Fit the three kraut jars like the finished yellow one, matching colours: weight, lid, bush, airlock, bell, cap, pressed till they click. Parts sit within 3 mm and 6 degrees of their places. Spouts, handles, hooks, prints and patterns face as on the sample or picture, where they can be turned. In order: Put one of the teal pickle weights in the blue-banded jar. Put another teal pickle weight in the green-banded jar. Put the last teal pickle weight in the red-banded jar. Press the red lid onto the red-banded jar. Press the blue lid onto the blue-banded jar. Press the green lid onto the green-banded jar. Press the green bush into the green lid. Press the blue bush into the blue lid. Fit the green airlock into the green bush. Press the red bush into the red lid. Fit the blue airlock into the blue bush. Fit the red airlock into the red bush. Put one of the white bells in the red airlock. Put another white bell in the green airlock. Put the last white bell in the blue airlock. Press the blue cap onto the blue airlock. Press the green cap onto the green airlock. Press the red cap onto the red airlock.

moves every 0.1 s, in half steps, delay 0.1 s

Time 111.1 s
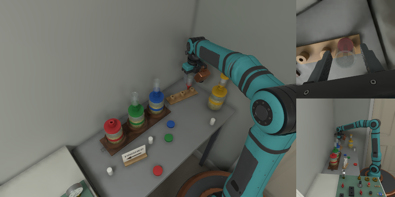C548 R558685456500600500588500548056

hold
R501496498500500500460
R501498498500500500460
R501498498500500500460
R501498498500500500490
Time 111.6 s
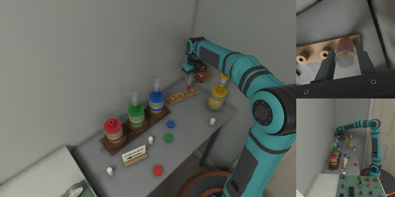C548 R558685456500600500588500548035

R501498498500500500490
R499498497500500500490
hold
hold
hold
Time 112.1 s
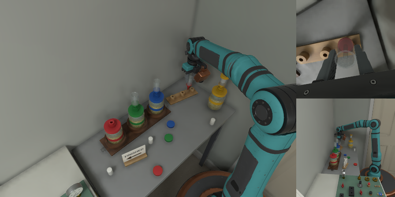C548 R558685456500600500588500548034

R501498498
hold
hold
R501484498
R499470497
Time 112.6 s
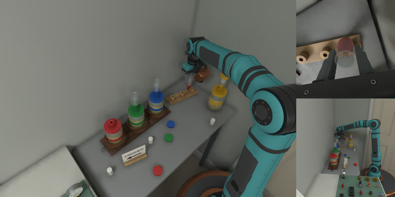C548 R558685456500600499588501548034

R498452495
R496444489502498501500
R482440470500492500500
R468442449500484500500
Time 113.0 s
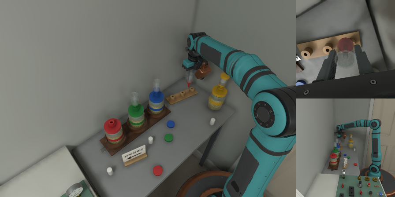C548 R557676454500600500587500549034

R451446424500478500500
R441452406500474500500
R436460398500472500500
R435464395500470500500
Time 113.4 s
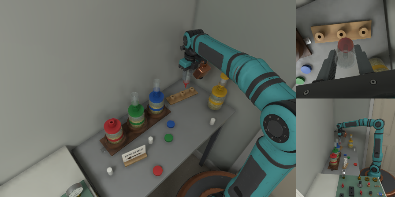C548 R547668440500600500579500561034

R433468394500470500500
R433468394499470502500
R433470394499470502500
R432470396499470502500
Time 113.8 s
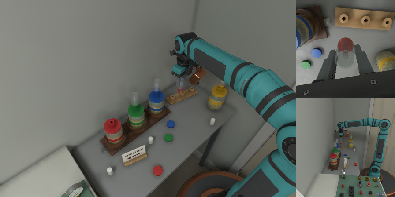C548 R535663421500600500567500575034

R433470394500470500500
R433470394498470499500
R432470396497470501500
R430470397499470502500
